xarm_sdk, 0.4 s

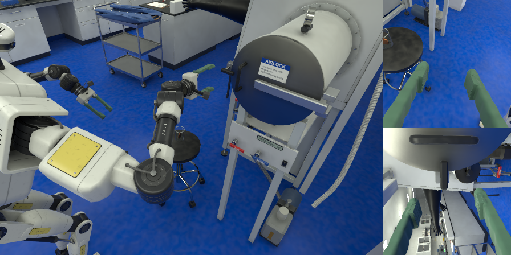R 730 -461 1283, 99 -1 -14, -14 -17 -98, 85. L 508 77 957, 27 -74 -61, -94 -34 0, 58. Camera -61 -966 1788, 61 46 -65, 62 -78 3
right.set_servo_cartesian([730.0, -460.8, 1283.4, -98.1, -9.9, -89.4])
right.set_gripper_position(581)
left.set_servo_cartesian([507.7, 77.2, 957.3, -179.7, -52.1, -70.1])
left.set_gripper_position(401)

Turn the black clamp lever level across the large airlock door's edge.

finish()
